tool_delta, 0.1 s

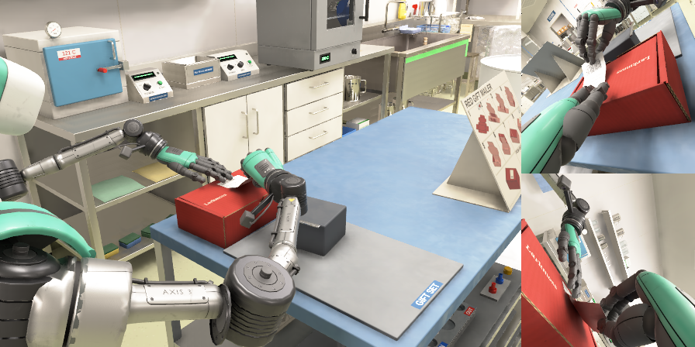R -30 455 1051, -6 55 83, -56 -71 43, 0, tips 15 40 124, 24 53 125, 6 51 123, -10 43 55, -22 41 51. L -191 530 1124, 27 96 -6, -94 28 21, 30, tips 56 -104 75, 27 -143 97, 4 -153 102, -18 -145 98, -40 -122 85. Base. Camera 1424, -1 39 92, 100 3 0

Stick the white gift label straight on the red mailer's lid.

R500500500t499505499i499497500m500497498r500500500l500500500 L500501504t500499500i500500500m500501500r500500500l500501500 B500500500
